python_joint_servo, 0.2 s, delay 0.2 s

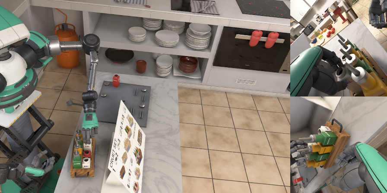R joints -50 67 22 125 121 -37 51, 323 -194 139, -2 100 -7, 68 -4 -74, 30, tips 15 24 125, 21 70 125, 4 69 125, -12 70 122, -28 72 109. L joints 93 42 -112 111 58 -14 23, 445 -35 138, 18 -28 -94, -37 87 -33, 28, tips 14 -22 125, 23 -66 125, 6 -66 126, -10 -43 56, -22 -42 50. Torso joints 353. Base. Camera 917 -818 1232, -19 73 -66, 94 32 9
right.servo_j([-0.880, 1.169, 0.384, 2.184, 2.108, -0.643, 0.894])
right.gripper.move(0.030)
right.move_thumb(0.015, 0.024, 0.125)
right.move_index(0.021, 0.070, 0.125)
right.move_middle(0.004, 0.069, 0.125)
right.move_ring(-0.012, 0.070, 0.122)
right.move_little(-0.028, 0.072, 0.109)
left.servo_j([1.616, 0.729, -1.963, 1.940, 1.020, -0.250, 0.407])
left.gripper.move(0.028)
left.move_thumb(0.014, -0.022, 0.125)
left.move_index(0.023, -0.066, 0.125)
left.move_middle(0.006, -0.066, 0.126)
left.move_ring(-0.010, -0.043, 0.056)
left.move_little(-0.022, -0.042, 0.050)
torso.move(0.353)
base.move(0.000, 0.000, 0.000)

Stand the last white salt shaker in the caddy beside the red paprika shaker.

right.move_thumb(0.015, 0.024, 0.124)
right.move_little(-0.028, 0.071, 0.109)
left.servo_j([1.577, 0.727, -1.950, 1.926, 0.985, -0.247, 0.413])
left.gripper.move(0.013)
left.move_thumb(0.016, -0.044, 0.119)
left.move_index(0.022, -0.054, 0.123)
left.move_middle(0.006, -0.056, 0.122)
left.move_ring(-0.011, -0.042, 0.056)
